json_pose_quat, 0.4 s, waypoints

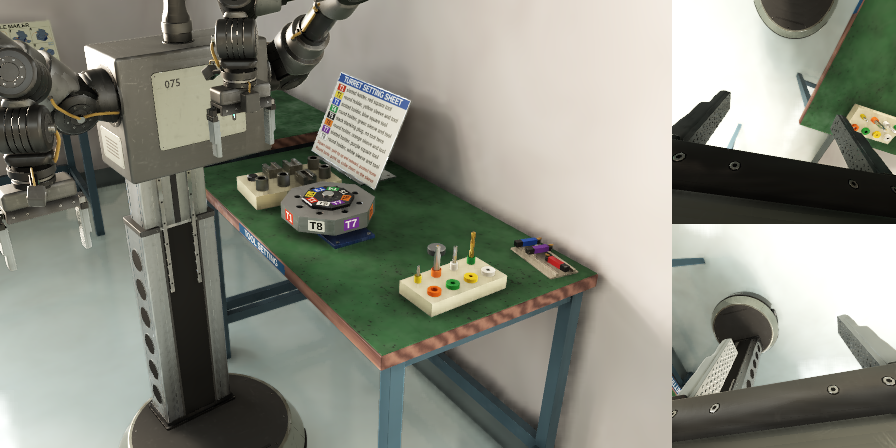R 384 -424 353, 0 0 -100, 0 -100 0, 110. L 317 -7 425, 0 0 -100, 0 100 0, 110. Base. Camera 1444 -656 889, -70 55 -45, 62 79 0
{"right": {"position": [0.384, -0.424, 0.353], "rotation": [0.000, -1.000, 0.000, 0.000], "gripper": 0.110}, "left": {"position": [0.317, -0.007, 0.425], "rotation": [0.000, 0.000, -1.000, 0.000], "gripper": 0.110}, "base": [0.000, 0.000, 0.000]}

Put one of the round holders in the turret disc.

{"left": {"position": [0.316, -0.007, 0.425]}, "base": [0.000, 0.000, 0.041]}
